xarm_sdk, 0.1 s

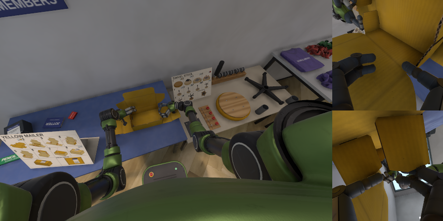R 550 -44 75, -14 96 -22, -97 -9 22, 26, tips 0 -17 124, 12 30 129, -12 22 129. L 582 142 105, 45 -71 -54, 11 64 -76, 47, tips 0 35 131, 12 -29 130, -12 -29 130. Base. Camera 94 -14 903, 48 -10 -87, -20 -98 0
right.set_servo_cartesian([549.7, -44.4, 75.2, 135.0, 71.7, -128.2])
right.set_gripper_position(172)
right.move_thumb(0.0, -16.7, 124.1)
right.move_index(11.5, 29.6, 128.7)
right.move_middle(-11.5, 22.3, 128.8)
left.set_servo_cartesian([582.1, 141.9, 104.9, -125.3, 21.6, -162.4])
left.set_gripper_position(316)
left.move_thumb(0.0, 35.0, 130.6)
left.move_index(11.5, -29.0, 130.5)
left.move_middle(-11.5, -29.0, 130.5)
base.move(0.0, 0.0, 0.0)

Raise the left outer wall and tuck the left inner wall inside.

right.set_servo_cartesian([542.6, -41.8, 61.8, 136.6, 72.9, -126.6])
right.set_gripper_position(221)
right.move_thumb(0.0, -24.3, 128.2)
right.move_index(11.5, 26.8, 129.4)
right.move_middle(-11.5, 23.9, 130.1)
left.set_servo_cartesian([581.8, 153.3, 115.3, -126.6, 20.5, -162.8])
left.set_gripper_position(317)
left.move_thumb(0.0, 34.0, 130.6)
left.move_index(11.5, -29.0, 131.1)
left.move_middle(-11.5, -29.0, 131.1)
base.move(-0.1, -0.1, 0.0)
